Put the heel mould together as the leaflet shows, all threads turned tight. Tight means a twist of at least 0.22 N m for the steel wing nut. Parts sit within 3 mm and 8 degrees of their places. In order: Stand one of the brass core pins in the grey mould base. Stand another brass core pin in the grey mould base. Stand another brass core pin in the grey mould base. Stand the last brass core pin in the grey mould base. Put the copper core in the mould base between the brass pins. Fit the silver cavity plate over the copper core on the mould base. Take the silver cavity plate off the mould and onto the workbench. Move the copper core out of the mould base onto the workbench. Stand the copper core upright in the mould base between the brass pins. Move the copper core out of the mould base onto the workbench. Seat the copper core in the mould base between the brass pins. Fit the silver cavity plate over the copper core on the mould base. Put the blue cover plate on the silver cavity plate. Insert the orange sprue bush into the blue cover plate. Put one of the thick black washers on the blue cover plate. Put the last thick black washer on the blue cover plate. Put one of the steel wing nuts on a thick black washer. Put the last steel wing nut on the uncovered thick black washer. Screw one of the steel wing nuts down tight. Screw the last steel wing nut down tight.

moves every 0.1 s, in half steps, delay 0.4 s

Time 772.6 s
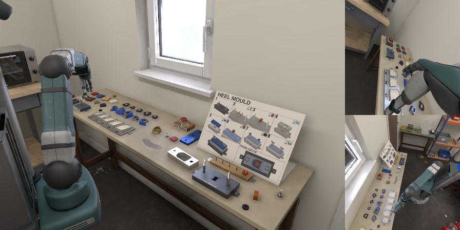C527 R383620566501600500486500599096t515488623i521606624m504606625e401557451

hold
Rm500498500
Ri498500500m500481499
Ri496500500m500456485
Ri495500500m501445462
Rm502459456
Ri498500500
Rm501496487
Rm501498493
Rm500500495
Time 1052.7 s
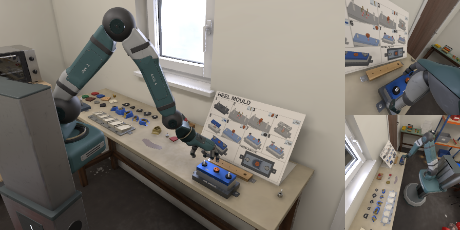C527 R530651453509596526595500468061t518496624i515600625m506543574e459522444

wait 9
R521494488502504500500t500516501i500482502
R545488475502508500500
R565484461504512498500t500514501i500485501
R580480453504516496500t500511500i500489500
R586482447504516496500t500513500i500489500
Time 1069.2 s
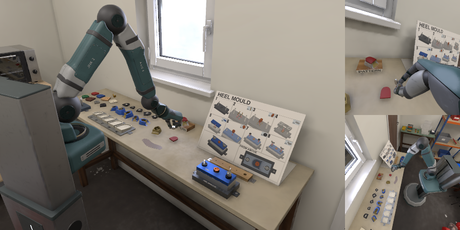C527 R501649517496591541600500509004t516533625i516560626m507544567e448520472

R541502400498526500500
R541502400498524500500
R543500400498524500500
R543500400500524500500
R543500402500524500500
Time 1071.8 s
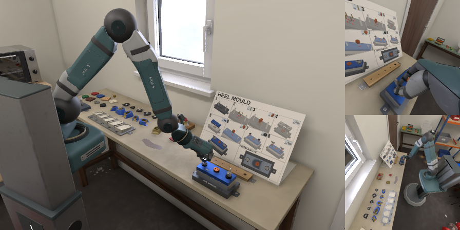C527 R530651453518591536589500454004t516533625i516560626m507544567e460523444

R500506500t500501500i500498500
Rt500499500i500501500m500500499
Rt500497500i500503500m500500499
Rt500495500i500505500
Rt499491499i499510499m500499503
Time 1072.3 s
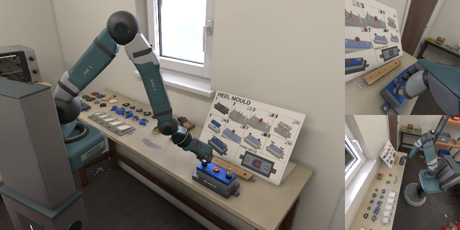C527 R529654453518591536589500454004t516533625i516561626m507544567e462524444

Rt499494499i499507499m500499505
Ri499503499m500500505
Rm499500504
Ri500499500
Rm500500502
hold
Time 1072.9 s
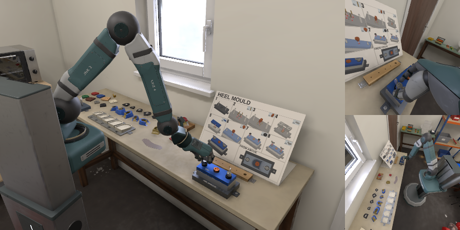C527 R529654453518591536589500454015t516526625i515568626m507544568e462525444

hold
R500478500
R500460502498498500500
R497462506490488499500
R497474510480476498500
R496486514472468495500
R494496515468462494500
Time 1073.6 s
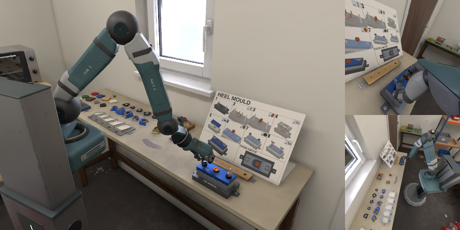C527 R530652453518591536589500454017t515524624i515569625m507543574e461523444

R494498515468462494500
R494500515468462494500
R494500515470464495500
R494500513474470495500
R497500508484482498500
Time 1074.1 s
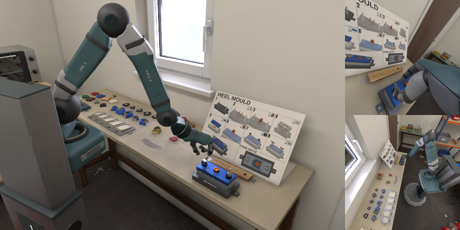C527 R528646455515597521597490477017t515524624i515569625m507543574e455519445

hold
R500500502500500500500
hold
Ri500501500
Rt515505501i500508501m499500505
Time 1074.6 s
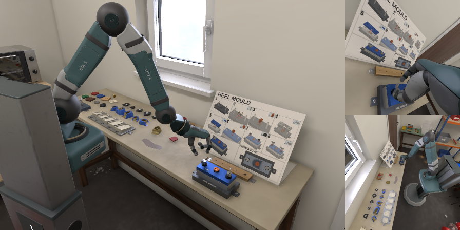C527 R527646457515599501598485509017t515524624i515569625m507543574e454518447

Rt539525492i501534497m498511532
Rt550545477i504558484m496554551
Rt536559461i509560474m497598529
Rt502560455i509537478m500597494
Rt489539469i508515488m502559476
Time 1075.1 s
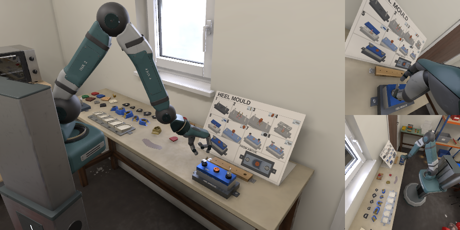C527 R527646458515599501598484509018t518524625i515572625m506543575e454518447

Rt489518486i504505494m502513491
Rt495502499i498493507m500493506
Rt497486509i491463524m499454521
Rt489472514i490429527m500412501
Rt478459509i495421515m502409463
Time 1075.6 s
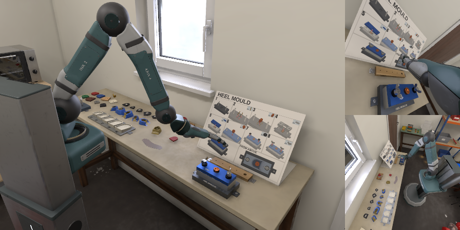C527 R527646458515599501598485509029t561601576i525640601m504650605e454518447

Rt469458497i500446502m502443453
Rt477469493m502483468
Rt485481496i500495499
Ri500497499m500499494
R500502500t497498499i500497499m500500495
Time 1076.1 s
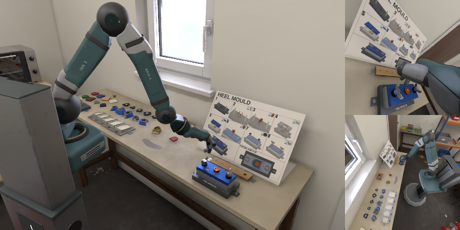C527 R527646458515599501598485509000t542570588i516565628m505550597e454518447

R500514500t498499498i501495499
R500526500t499499498
R500530500
R502528500
R516518500
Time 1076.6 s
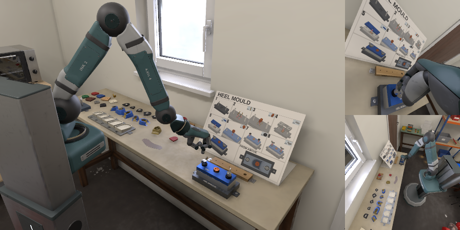C527 R527647458515599501598484509000t522545582i517551625m506543575e455519447

R530506497
R532502487500504500500
R525500477500506500500
R514498469500506500500i499502501
R500500466500508500500
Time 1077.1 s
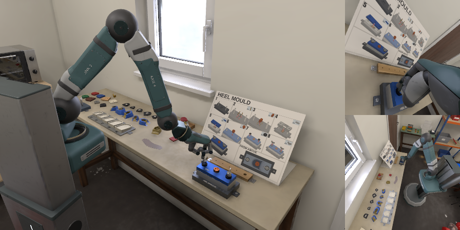C527 R529653458515599501598484509000t521544580i518546624m506544574e461523448

R485500468500508498500i499503501
R473500475i499502501
R465500488
R466500502
R470500517500496502500
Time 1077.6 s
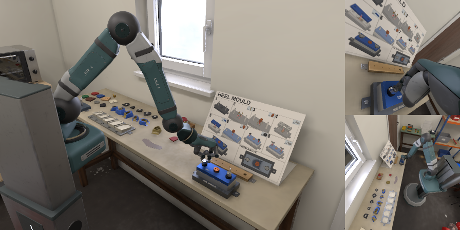C527 R533653451515599501599485503000t521544580i517548624m506544574e462525445

R479500528500492502500i500497499
R492502533500492500500
R508500535500492500500i500497499
R523500529500494500500
R532500520
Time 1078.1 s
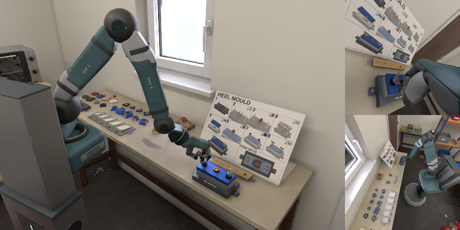C527 R526653450516599501599484503000t521544580i517551625m506544574e460523444

R536500504
R533500490500502500500i499502501
R525500475500506500500
R514500467500508500500i499504502
R496500465500508500500i499505502
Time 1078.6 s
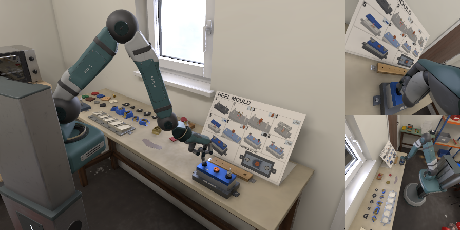C527 R529653458515599501598484509000t521544580i518544623m506544574e461524447

R483500468500506500500i499505502
R472502477500504500500
R465502488
R465500504500498500500i500499500
R470500519500496500500
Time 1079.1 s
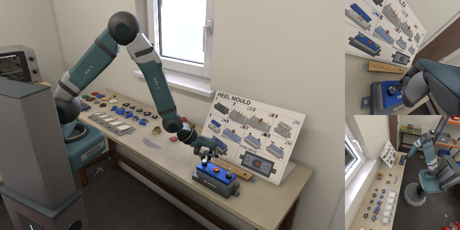C527 R533653452515599501599485504000t521544580i517547624m506544574e462525445

R481500530500494500500i500497499
R494500536500492500500i500497499
R512502538500492500500i500496499
R525502529500494500500i500498499
R532500516i500499500
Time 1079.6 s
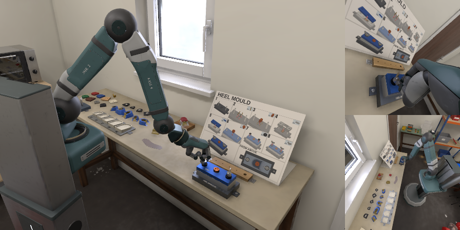C527 R526654450516599501599484503000t521544580i516553626m506544574e460523444

R536500502500500500500
R532500487500504500500
R525500475500506500500i499504502
R512500467500506500500
R496500465500508500500i499504501
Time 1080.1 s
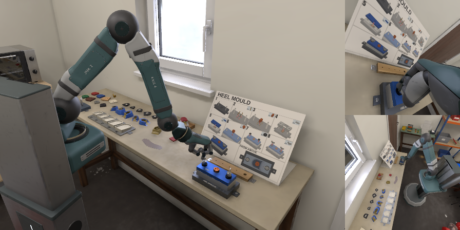C527 R530654457516599501598484509000t521544580i518544623m506544574e461524447

R481500470500506500500i499504501
R470502479500504500500i499504501
R465502492i499504501
R463500506500498500500
R472500519500494500500
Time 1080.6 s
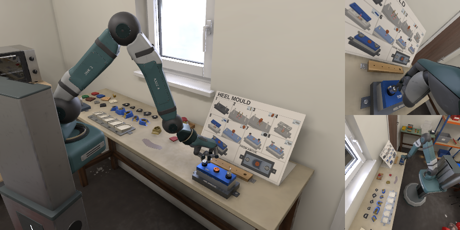C527 R533654451516599501599484503000t521544580i517547624m506544574e463525445

R483500530500492500500
R498500536500492500500
R512500534500492500500
R525500525
R534500516
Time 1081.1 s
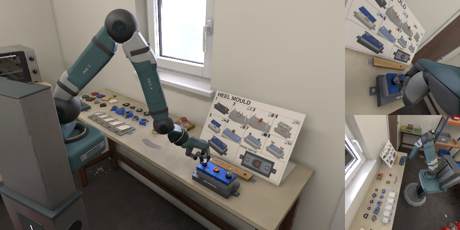C527 R525654451516599501599484504000t521544580i517550625m506544574e460523444

R536500500i499504501
R532500485500504500500
R521500472500506500500
R508500465500508500500
R494500465500508500500
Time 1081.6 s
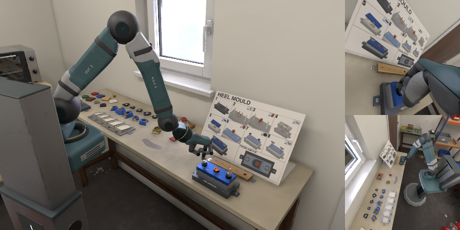C527 R530654458516599502598484509000t521544580i518545624m506544574e462524448

R479500469500506500500i499506502
R468502482i499506502
R464502494
R467500508500498500500
R474500519500496500500i500496499
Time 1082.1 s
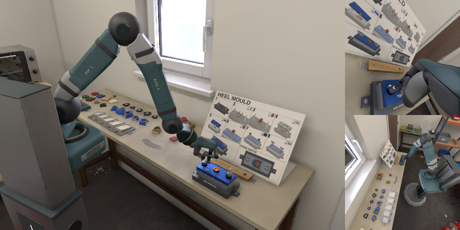C527 R533654450516599501599484503000t521544580i517548624m506544574e463525445

R484500516500496500500i501494498
Ri501494498
Ri501494498
hold
Ri501496499
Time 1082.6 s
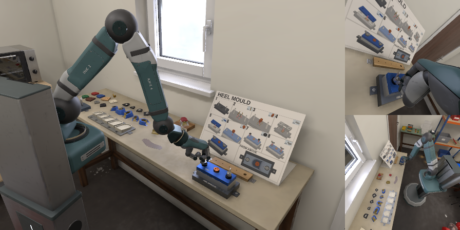C527 R525654451516599501599484504000t521544580i516555626m506544574e461523444

R500500514500496500500i501496499
R505500529500492500500
R514500534500492500500i500498499
R525500529500494500500i500497499
R529502513i499500500
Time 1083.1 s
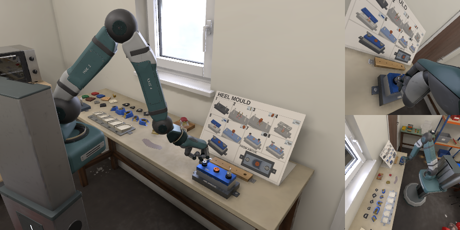C527 R524654452516599501599484504000t521544580i517550625m506544574e460523445

R530504499500500500500i499502501
R525504491500502500500
R518502486500504500500i499502501
R512502485500504500500i499503501
R506502483500504500500i499505502
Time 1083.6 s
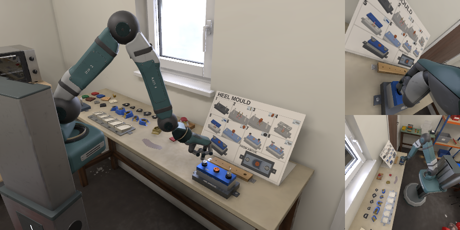C527 R529655457516599501598484509000t521544580i518543623m506544574e462524448

R502500482500504500500i499506502
R498500484
R498500486500502500500i499505502
R498500486500502500500
R498500486
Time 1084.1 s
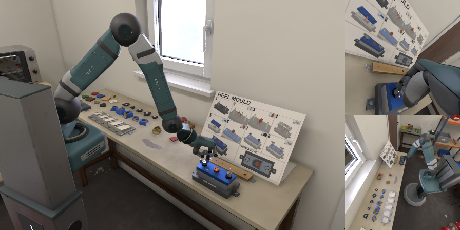C527 R533655455515599501599485507000t521544580i518545623m506544574e463526446

hold
Ri499504501
hold
Ri498504501
R501500494i498506502
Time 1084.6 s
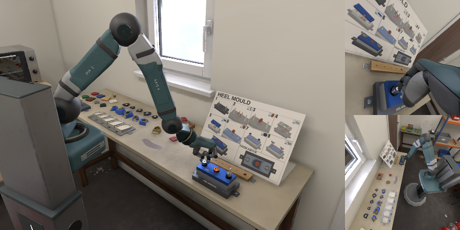C527 R533655453516599501599484505000t521544580i518548624m506544574e463526445

R504498500
R505494507500498500500
R505486511i499500500
R505476511500498500500i501494498
R503470506
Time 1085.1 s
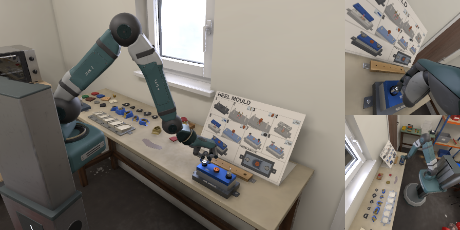C527 R533655453516599501599484505000t521544580i516553626m506544574e463526445

R507470495
R517484476500506500500i500498499
R531496455500510500500i500499500
R543500436500514500500
R546500429500514500500
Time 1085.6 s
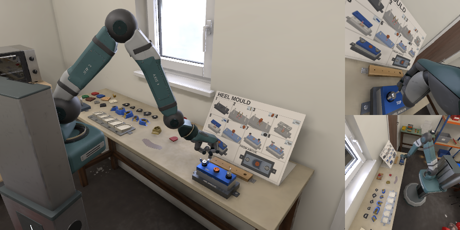C527 R535649454516599501599484506000t521544580i517549625m506544574e460523446

R537500440500512500500
R525500459500508500500
R510500479
hold
hold
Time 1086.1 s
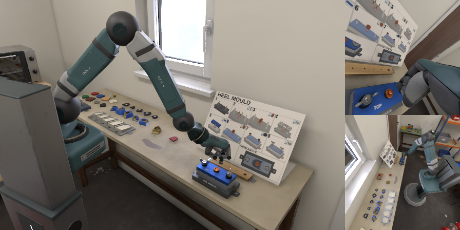C527 R544648440515599500599485496000t521544580i517548625m506544574e462524441

hold
R500510498
R500520500
R500522500
R504520500
R516512504500498500500
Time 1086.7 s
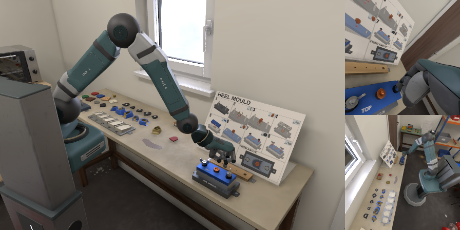C527 R546648437515599499599485493000t521544580i517548624m506544574e463526438

R527504507
R532500500
R532500487500502498500
R523500474500504498500i499504501
R512500465500506500500i499505502
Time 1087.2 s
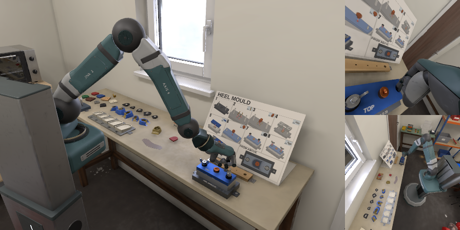C527 R548653437515599499599485494000t521544580i517548624m506544574e467529438

R496500465500506500500
R481500470500506500500i499504502
R470500479500504500500
R465500492
R465500508i500498500
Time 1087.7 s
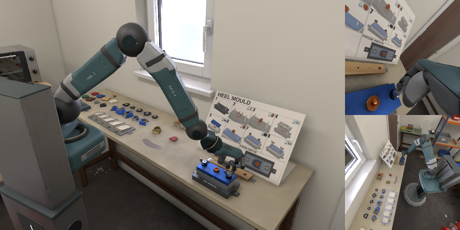C527 R554653433515599499598485491000t521544580i518546624m506544574e469532436

R471500521500496500500
R485500530500494500500i501497499
R498500536500494500500i501494498
R514500536500492500500
R525502529
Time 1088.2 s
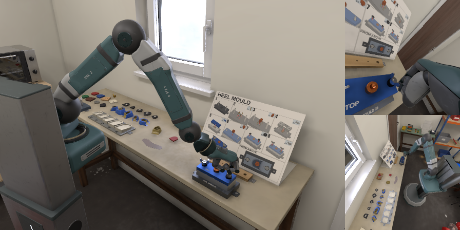C527 R547653429516599498598484488000t521544580i517552626m506544574e467529435

R533502514i500498500
R536500500
R532500485500502500500
R523500474500504500500i500502501
R510500467500506500500
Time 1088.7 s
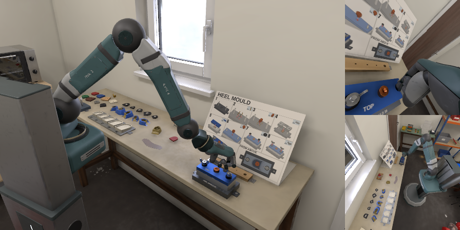C527 R548653437516599499599484494000t521544580i518545623m506544574e467530438

R494500465500506500500i499504501
R479500469500506500500i499505501
R468500478i499504501
R464500494i499504501
R465502510i499505501
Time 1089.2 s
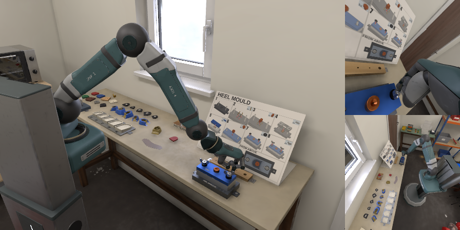C527 R554653433515599499598485491000t521544580i518544623m506544574e469532437

R473502523500496500500
R485500530500494500500
R500500534500494500500
R514500534500494500500
R527500525500494500500i499503501
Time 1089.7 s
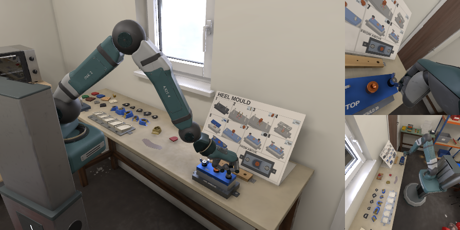C527 R548653429516599498598484488000t521544580i517548625m506544574e467530435

R535500514
R534500498500500500500i499504501
R532500483500502500500
R521500470500506500500
R508500465500506500500i499503501
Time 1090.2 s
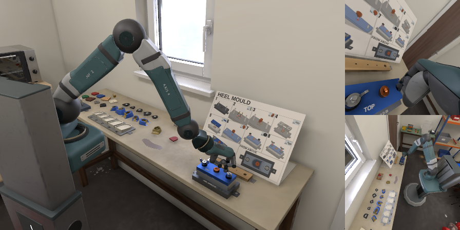C527 R548654437516599499599484494000t521544580i517547624m506544574e467530438

R492500467500506500500i499504501
R477500471500506500500i500501501
R468500482
R464500496
R466502512500498500500
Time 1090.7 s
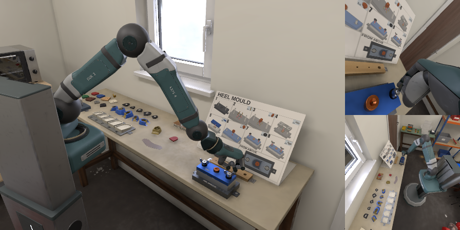C527 R554654433515599499598485491000t521544580i517548624m506544574e469533436

R475502523500496500500i500496499
R488500533500494500500
R502500536500492500500i501495498
R518500536i500496499
R529502527500494500500
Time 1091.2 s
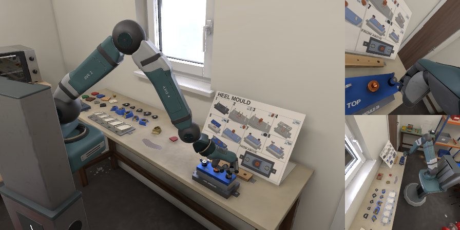C527 R547654429516599498598484489000t521544580i517554626m506544574e467530435

R535500510500498500500i500499500
R537500494
R528500481500504500500i499502501
R519500472500506500500i499504501
R504500466500506500500i499504501
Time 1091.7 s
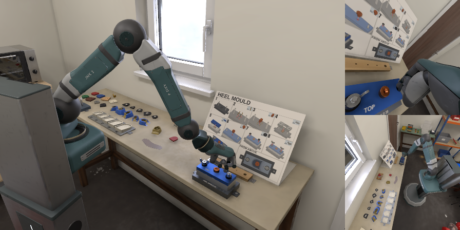C527 R547654436516599499599484493000t521544580i517546624m506544574e468530438

R490500465500506500500
R477500473500506500500
R468500482i499504501
R464500498i499504501
R467502510500498500500i499504501
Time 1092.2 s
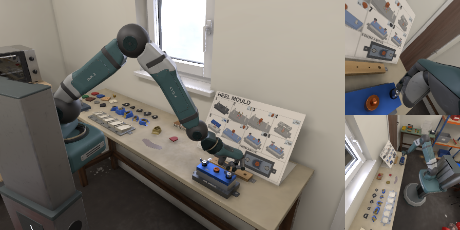C527 R554654432515599499598485491000t521544580i518545623m506544574e470533436

R479502512i499504501
R491500505
hold
hold
R496500516500496500500
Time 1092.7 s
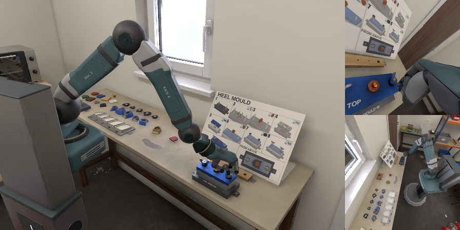C527 R547654429515599498598484488000t521544580i517548625m506544574e467530435

R496500532500494500500
R506500535500492500500
R517500530500494500500i500502501
R526502519500496500500
R529502507i499503501
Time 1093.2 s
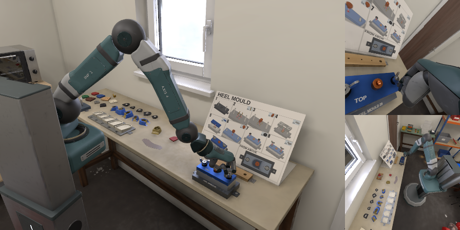C527 R546654430515599498598485489000t521544580i517549625m506544574e467529436

R526502499
R521502492500502500500
R515502488
R510500485500502498500i499505502
R506500485500502498500i499506502
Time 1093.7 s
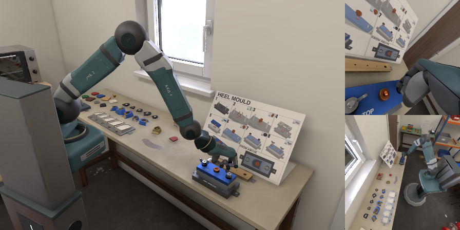C527 R550655437515599499599485494000t521544580i517547624m506544574e468531438

R504500484500502500500
R504500484500502500500i499507502
R502500484500502500500
R500500486500502500500i498508502
hold
